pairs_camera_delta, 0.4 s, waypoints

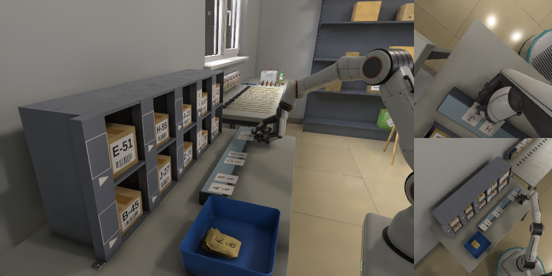R 252 -20 1269, -84 34 43, 45 87 19, 1, tips 22 54 177, 34 76 178, 9 77 178, -14 57 94, -30 55 85. Base. Camera 485, 1 -93 -36

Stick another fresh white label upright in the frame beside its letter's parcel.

position x=-1 y=-4 z=-1 grip=-1 thumb thumb_x=+0 thumb_y=+0 thumb_z=-1 index index_x=-1 index_y=+0 index_z=-1 middle middle_x=+0 middle_y=+0 middle_z=-1 ring ring_x=+0 ring_y=+0 ring_z=-2 little little_x=+0 little_y=+0 little_z=-2 | base forward=+0 left=+0 turn_left=+0.0
